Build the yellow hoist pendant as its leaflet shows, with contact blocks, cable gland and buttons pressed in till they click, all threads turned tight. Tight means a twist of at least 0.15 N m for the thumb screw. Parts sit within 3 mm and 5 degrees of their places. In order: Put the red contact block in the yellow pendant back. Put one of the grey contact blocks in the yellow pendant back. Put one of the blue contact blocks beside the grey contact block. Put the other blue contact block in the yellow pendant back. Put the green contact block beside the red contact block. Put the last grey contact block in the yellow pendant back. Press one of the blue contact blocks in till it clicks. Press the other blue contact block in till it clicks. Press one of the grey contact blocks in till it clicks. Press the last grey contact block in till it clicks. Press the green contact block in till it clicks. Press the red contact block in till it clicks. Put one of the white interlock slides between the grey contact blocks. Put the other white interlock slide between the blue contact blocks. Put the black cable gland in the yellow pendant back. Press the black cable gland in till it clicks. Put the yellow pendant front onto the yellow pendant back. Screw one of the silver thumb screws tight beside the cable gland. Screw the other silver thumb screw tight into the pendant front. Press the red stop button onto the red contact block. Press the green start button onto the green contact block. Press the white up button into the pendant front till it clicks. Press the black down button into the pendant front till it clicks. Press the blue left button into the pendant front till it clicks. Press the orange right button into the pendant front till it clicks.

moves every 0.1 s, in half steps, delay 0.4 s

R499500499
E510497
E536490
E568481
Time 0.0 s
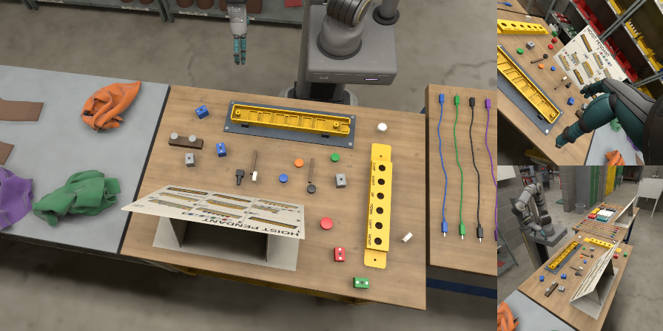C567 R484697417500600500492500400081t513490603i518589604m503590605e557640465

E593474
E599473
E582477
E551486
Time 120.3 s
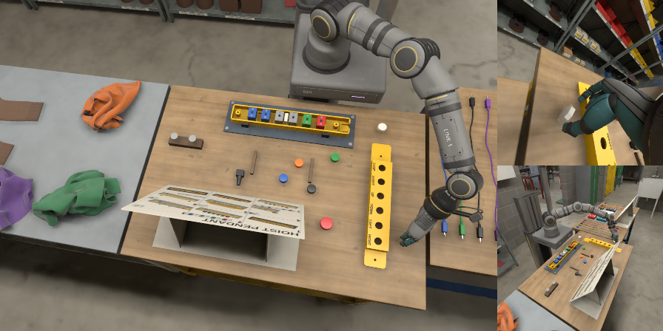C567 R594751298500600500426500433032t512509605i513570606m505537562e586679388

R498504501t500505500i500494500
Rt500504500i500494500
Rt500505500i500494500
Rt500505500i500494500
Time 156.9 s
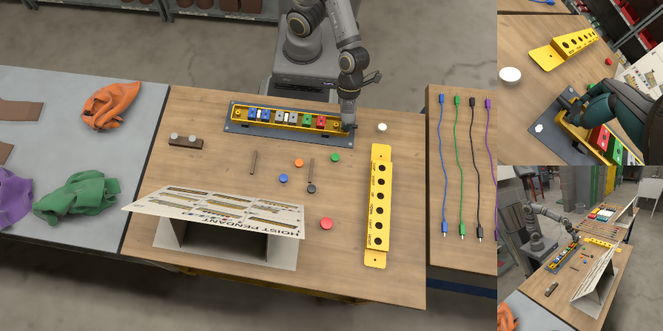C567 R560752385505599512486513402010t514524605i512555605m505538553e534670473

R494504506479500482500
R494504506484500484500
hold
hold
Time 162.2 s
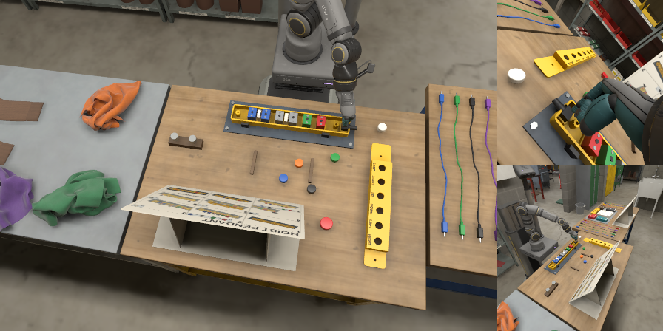C567 R559748386504600500503499400000t517537568i514540605m505536562e526670479

hold
R497506499
R497514499
R497522499
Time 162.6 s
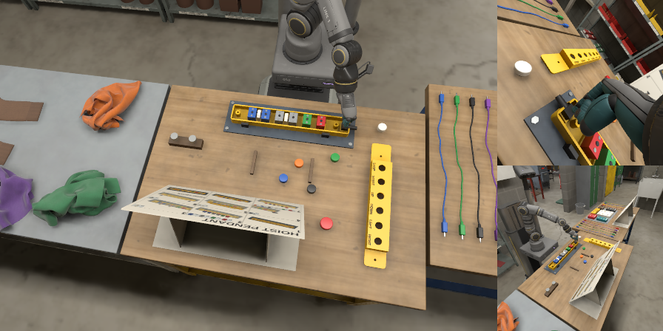C567 R559749386500600500509500400000t517537568i514540605m505536562e527670478

R498522501
R498520501
R498520501502498499500
R498506501
R499494503i500503501e486502503
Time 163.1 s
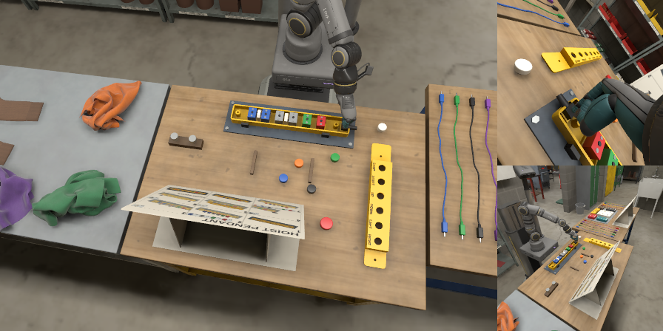C567 R559751386500600500509500400000t517537568i514540605m505536562e528670477

R499490503
hold
Ri500501500
hold
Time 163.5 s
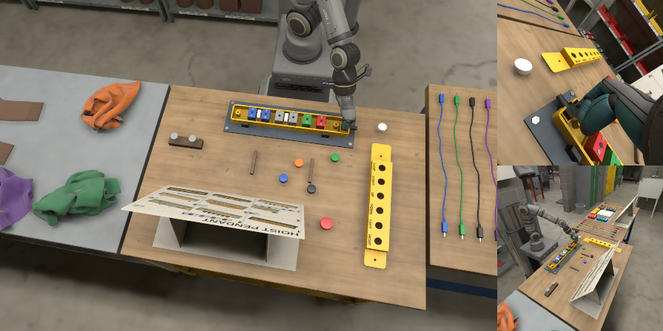C567 R559752385501600499509499400000t517537568i515539604m505536562e528670477

Ri499500500
hold
R499486498
R499462498i500501500
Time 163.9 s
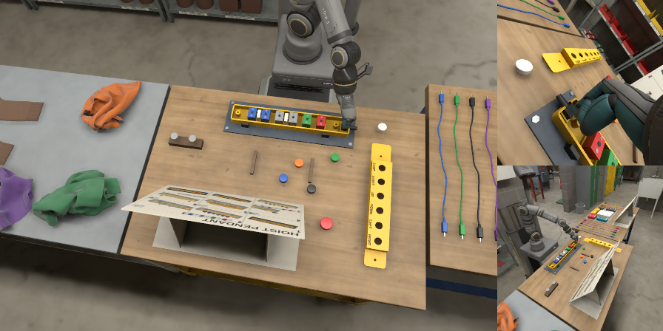C567 R559750386500600500510500400000t517537568i515540605m505536562e526670477

R498452501
R498464501
hold
Ri500501500
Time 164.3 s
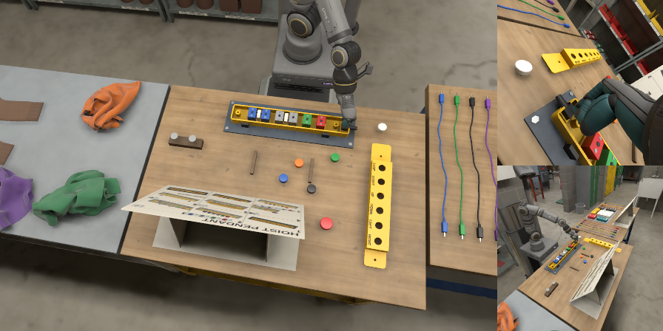C567 R559749386500600500510500400000t517537568i514540604m505536562e526670477

hold
Ri500501500
Ri499503501
hold
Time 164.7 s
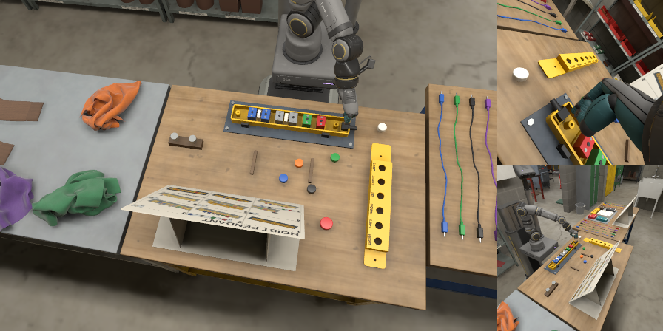C567 R559744386500600500510500400000t517537568i515538604m505536562e523670479

Ri499504501
R499502498i500501500
Ri500501500
hold
Ri500501500
hold
Ri500501500
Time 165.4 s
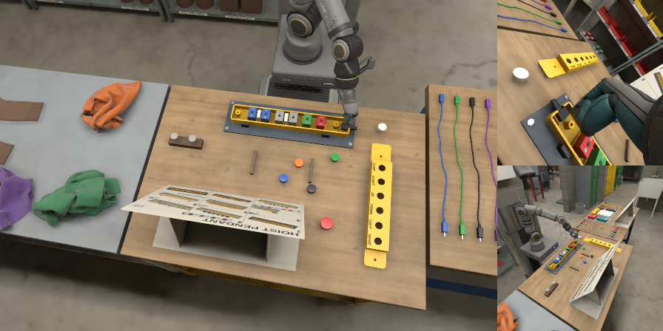C567 R559744386500600500510500400000t517537568i515538604m505536562e523670479

Ri499504502
Rt500501506i499511503m500500503
Rt499494523i498525505m499503518
Rt497474536i501535503m499521536
Rt496455530i503540498m500541538
Rt497458515i506528496m501550525
Rt498474502i504518496m501533509
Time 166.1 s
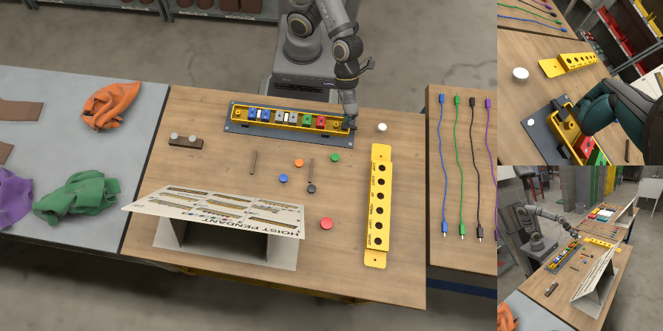C567 R559744386500600500510500400000t517537570i514543605m505536564e524670479

Rt499488498i504509498m501520501
hold
Ri501502499
hold
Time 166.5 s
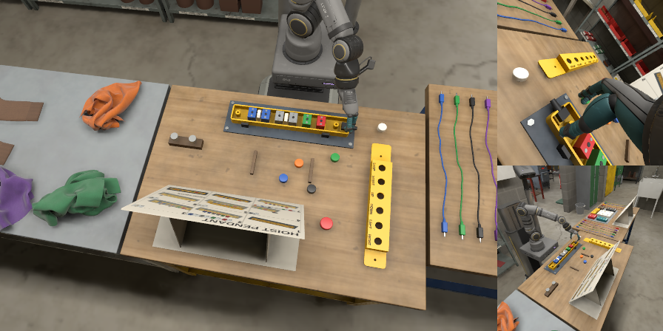C567 R559744386500600500510500400071t514497605i517582606m505578606e524670479

B507500500
B521499500
B537497500
R496502493 B547496500
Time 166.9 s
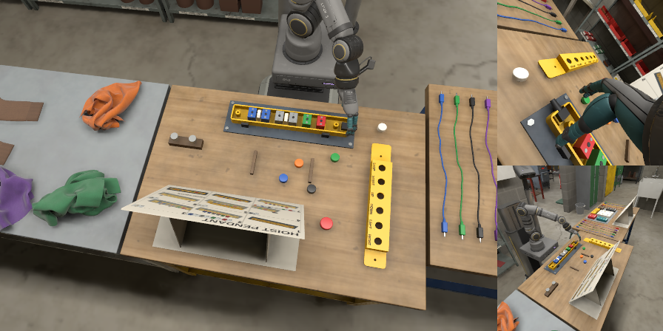C567 R559744386500600500510500400081t513489603i520589604m505590605e524670479

R497500497 B548497500
B542498500
B529498500
hold
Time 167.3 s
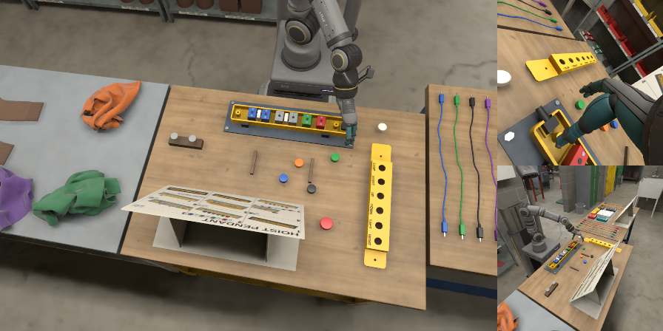C567 R557744375500600500510500400081t513489603i520589604m505590605e522670471

hold
hold
hold
R500500494500496500500t500501500i500499501m500499500
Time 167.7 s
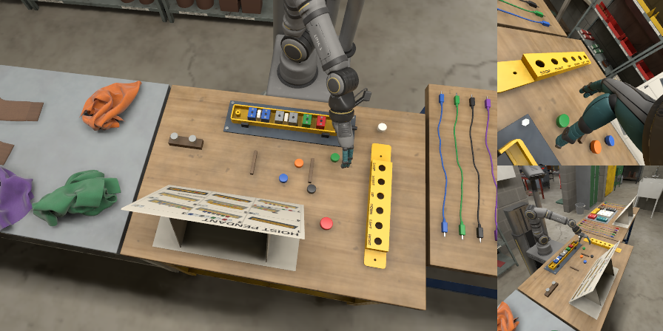C567 R553744359500600500510500400081t513489603i520589604m505590605e518670454

R516498478502476499500t500505501i500495501m500495499
R529496456502456499500m500495500
R538496443502444499500t500504501i500497501m500499500
R535494442498444501500i500499500m500498500
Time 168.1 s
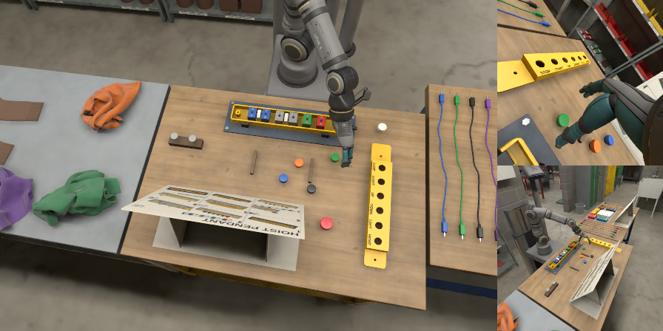C567 R553744360500600500510500400081t513489603i520589604m505590605e518670454

R534490446496448499500
R538490443496444499500m500498500
R546494431497432497500
R557500419497420497500
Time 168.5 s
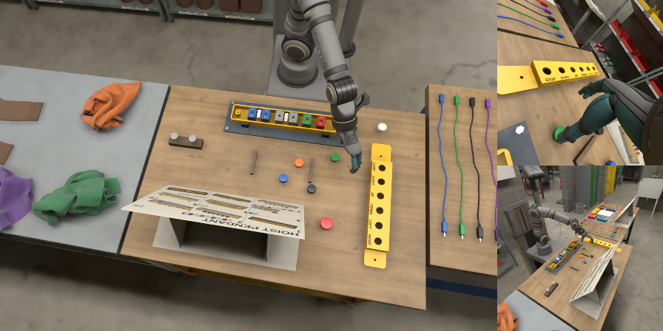C567 R558744354500600503533503406079t513494604i520585605m505586605e523670448

R561506412499412496500
R561512412499410496500
R560522414501412496500
R550532424501422496500
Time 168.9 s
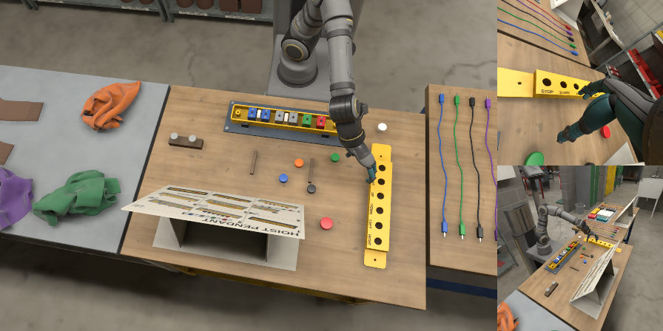C567 R565742344499600501563502422077t513495604i520584605m505584605e541673439

R535544448501444496500
R518548471499468498500
R507534489499486498500
hold
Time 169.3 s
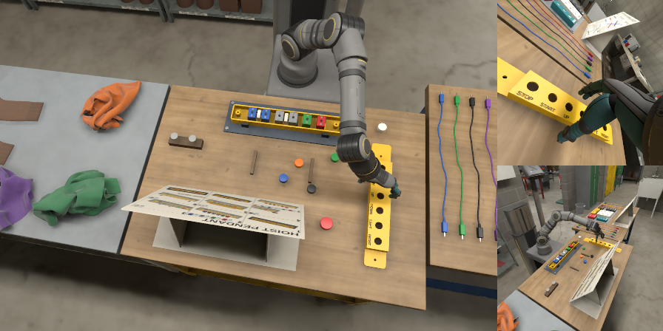C567 R576744329499600500593501463077t513495604i520584605m505584605e549687416

hold
hold
hold
hold
